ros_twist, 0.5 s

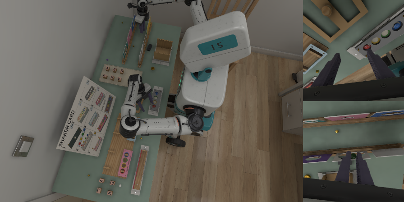R 491 -412 137, 1 -1 -100, -18 -98 1, 14. L 306 125 69, -34 21 -92, -54 -84 0, 70. Base. Camera 223 479 1191, 5 -33 -94, -97 -25 3

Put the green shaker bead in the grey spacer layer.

right_twist: {linear: {x: -0.122, y: 0.249, z: -0.026}, angular: {x: 0.00, y: 0.00, z: 0.00}}
right_gripper: {position: 0.012}
left_twist: {linear: {x: 0.045, y: 0.140, z: 0.003}, angular: {x: -0.30, y: -0.28, z: -0.94}}
left_gripper: {position: 0.070}
cmd_vel: {linear: {x: 0.000, y: 0.000}, angular: {z: 0.000}}
